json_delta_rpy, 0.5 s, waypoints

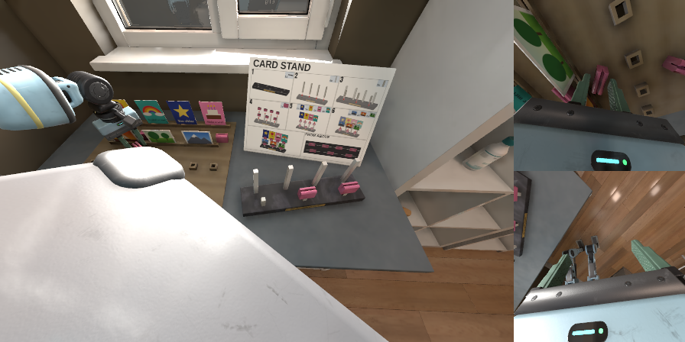R 375 -270 287, 1 1 -100, -1 -100 -1, 110. L 270 654 41, 0 -1 -100, -100 6 0, 33. Base. Head 38 54. Camera 190 45 483, 46 36 -81, 61 -79 0

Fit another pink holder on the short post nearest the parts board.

{"right": {"position": {"x": -0.3, "y": -0.1, "z": 0.0}}, "left": {"position": {"x": 0.1, "y": -0.1, "z": -2.9}, "rotation": {"roll": 0.4, "pitch": 0.3, "yaw": 0.0}, "grip": 0.00}, "base": {"forward": -0.1, "left": -0.1, "turn_left": 0.0}}
